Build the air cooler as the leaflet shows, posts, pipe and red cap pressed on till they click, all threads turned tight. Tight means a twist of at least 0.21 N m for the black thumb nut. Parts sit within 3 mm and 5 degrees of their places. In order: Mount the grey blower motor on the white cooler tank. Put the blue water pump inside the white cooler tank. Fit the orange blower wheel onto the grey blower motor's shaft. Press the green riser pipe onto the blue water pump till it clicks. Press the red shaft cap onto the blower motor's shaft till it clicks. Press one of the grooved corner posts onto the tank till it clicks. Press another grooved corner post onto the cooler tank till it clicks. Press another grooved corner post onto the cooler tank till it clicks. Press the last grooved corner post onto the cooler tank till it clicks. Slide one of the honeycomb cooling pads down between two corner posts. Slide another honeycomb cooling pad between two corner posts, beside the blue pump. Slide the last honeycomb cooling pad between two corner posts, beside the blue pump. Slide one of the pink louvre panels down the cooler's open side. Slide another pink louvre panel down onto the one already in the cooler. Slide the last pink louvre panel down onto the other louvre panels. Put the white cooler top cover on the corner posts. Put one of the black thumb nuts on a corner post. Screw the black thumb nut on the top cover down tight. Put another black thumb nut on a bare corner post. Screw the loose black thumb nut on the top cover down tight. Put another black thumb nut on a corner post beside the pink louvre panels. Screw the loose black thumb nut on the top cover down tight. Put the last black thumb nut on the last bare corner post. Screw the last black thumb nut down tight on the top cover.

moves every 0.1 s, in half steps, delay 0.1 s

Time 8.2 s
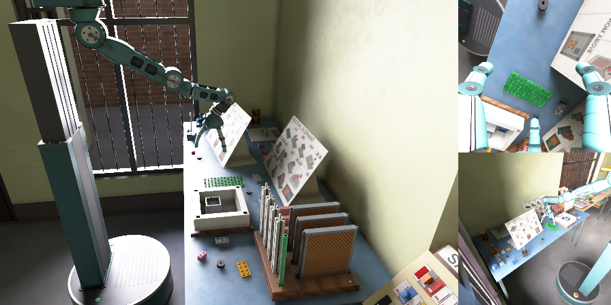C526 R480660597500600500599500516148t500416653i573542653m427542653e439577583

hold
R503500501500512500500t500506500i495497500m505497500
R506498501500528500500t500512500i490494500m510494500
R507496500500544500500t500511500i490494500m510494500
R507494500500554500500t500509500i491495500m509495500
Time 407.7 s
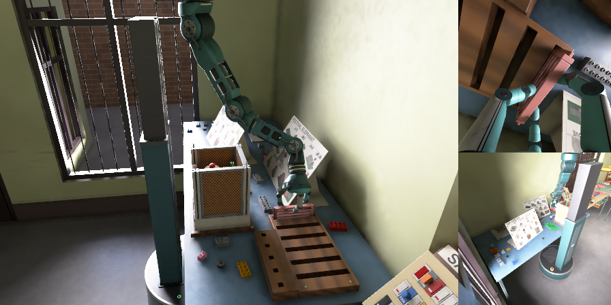C526 R563683497500600500486500599051t500494652i541524653m459524653e509598545

hold
Rt500511494m503499500
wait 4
R500468500500502500500
R504432499501506497500
R522412497505522482500
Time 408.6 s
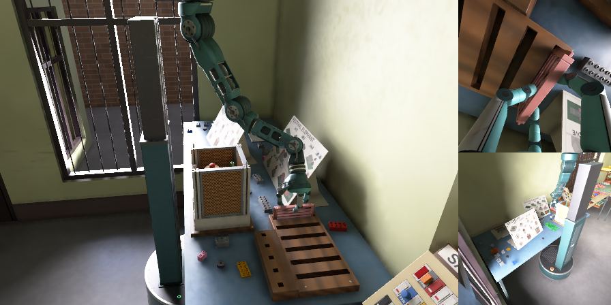C526 R564679497500600500487500599051t500494652i542524653m459524653e506600547

R542412491510542465500
R558424483516560451500
R565438474517568446500
R565442464519570445500
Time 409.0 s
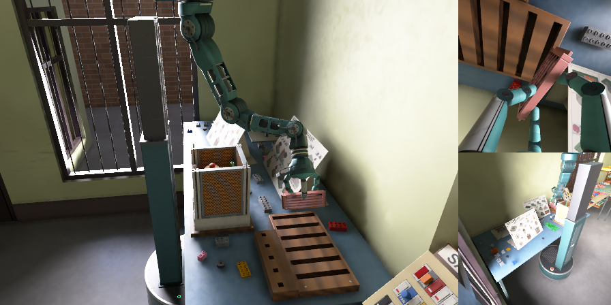C526 R573662495528596503518491598052t500495652i543525653m458524653e505600545

R558438457519572445500
R552430452519572445500
R543426445519572445500
R533424438521572445500
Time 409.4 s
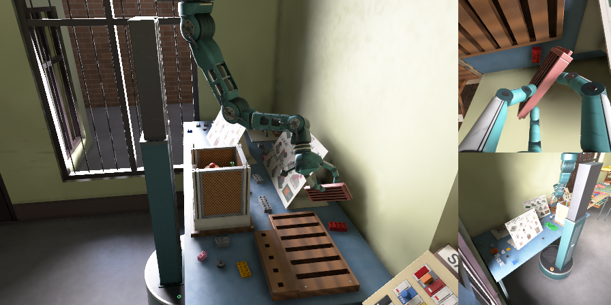C526 R586648485562578491555465575052t500495652i543525653m458524653e506598542

R523424432521574445500
R512424430523574447500
R502424430523574447500
R489428428524574449500
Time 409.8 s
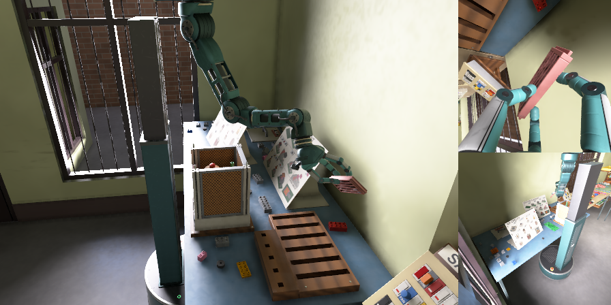C526 R591632471576554464564432534052t500495652i543525653m458524653e507597538

R480430429526574449500
R467436431526574449500
R459440434527574451500
R450448442529574452500
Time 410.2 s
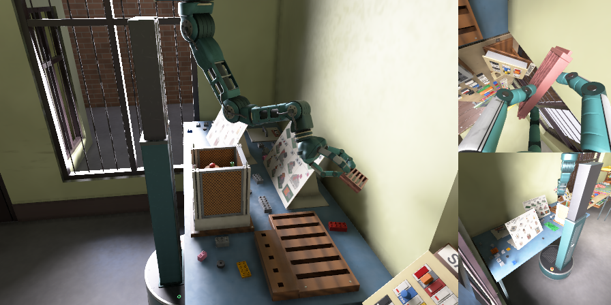C526 R585618455565537433541409490052t500495652i543525653m458524653e507595535

R446452447530574451500
R440462456531574453500
R435468464531574453500
R436474475534574454500
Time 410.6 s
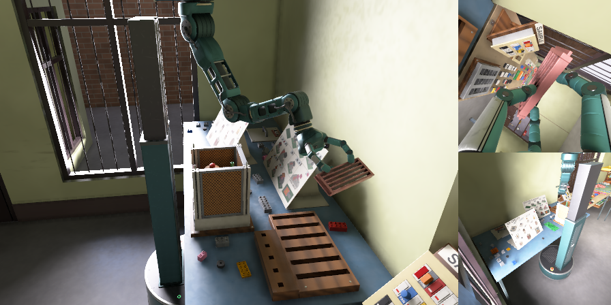C526 R573609445535537414495409459052t500495652i543525653m458524653e507593531

R434480484537574454500
R436486494538572456500
R438490505539572458500
R445490515542572458500
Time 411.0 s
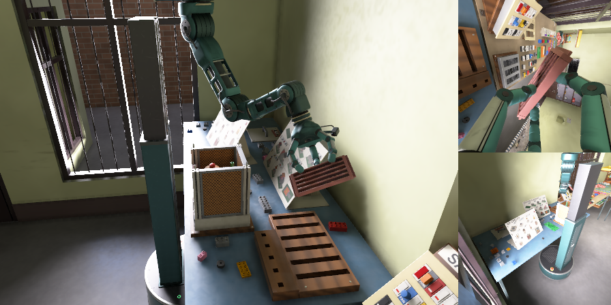C526 R558605442504553415444431454052t500495652i543525653m458524653e507591527

R450492523544572457500
R457492533545572459500
R464492543546570460500
R474488551549570461500
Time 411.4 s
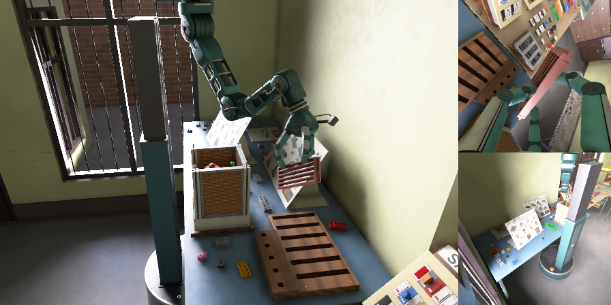C526 R548604448486578439409465476052t500495652i543525653m458524653e506588522

R480484554550568463500
R488476558551566464500
R494474559550562467500
R501472552543554471500
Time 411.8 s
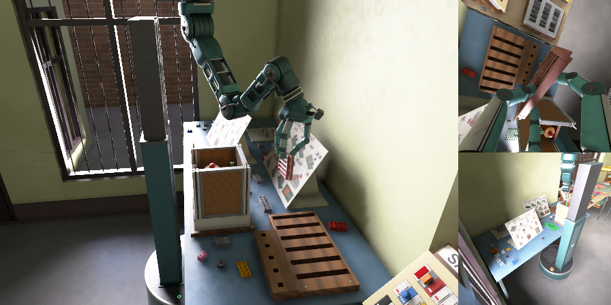C526 R545601461490597478401493515052t500495652i543525653m458524653e504585518

R502476539536542479500
R504484524521524488500
hold
R501500502
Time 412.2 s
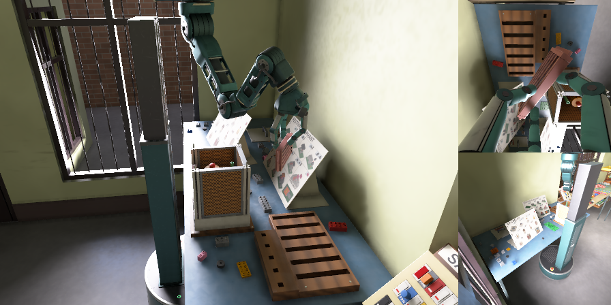C526 R545597468500600500408500539052t500495652i543525653m458524653e503584516

R500500500500500500500
hold
B495500505
B486500513
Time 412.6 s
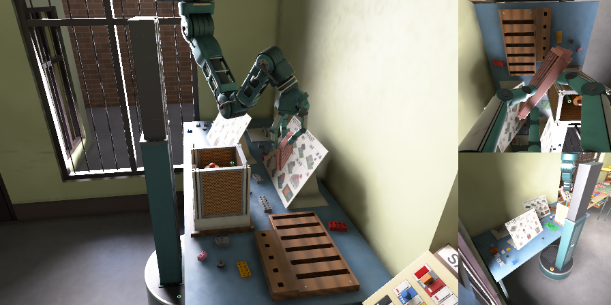C526 R546597468500600500408500539052t500495652i543525653m458524653e503584516

B475499524
B465499534
R491496501 B456498542
B448498549
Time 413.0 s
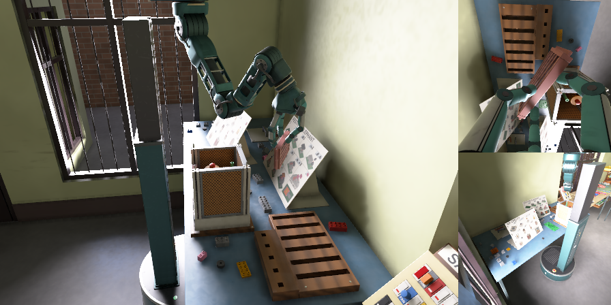C526 R542597473500600500405500532052t500495652i543525653m458524653e494584518

B441497556
R498500501 B435496560
B431496564
B429496565
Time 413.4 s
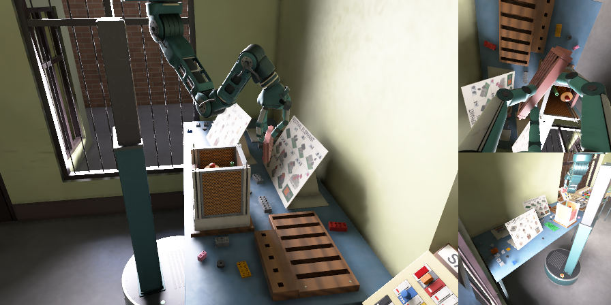C526 R531597485500600500401500516052t500495652i543525653m458524653e476585521

B428496566
B429495566
B431496564
B435496559
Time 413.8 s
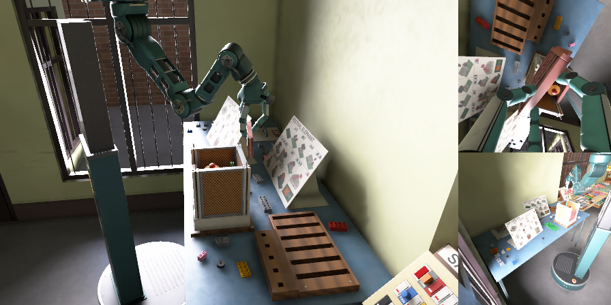C526 R515597495500600500400500497052t500495652i543525653m458524653e455585520

B440497554
B448497549
B456498541
R506502501 B464498533
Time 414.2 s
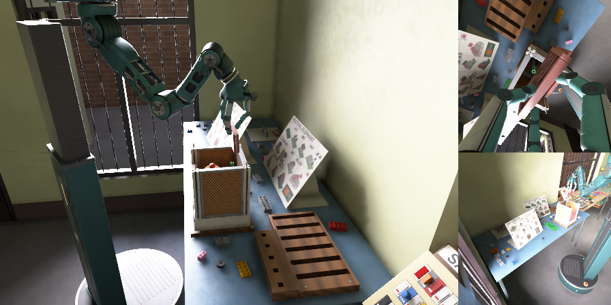C526 R502597500500600500402500481052t500495652i543525653m458524653e440585516

B474499523
B484499513
R503500501
hold
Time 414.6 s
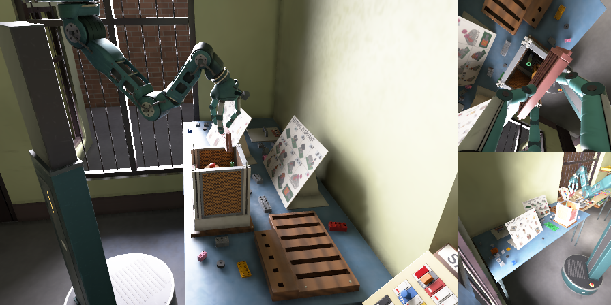C526 R497597501500600500403500476052t500495652i543525653m458524653e435584514

hold
hold
hold
hold
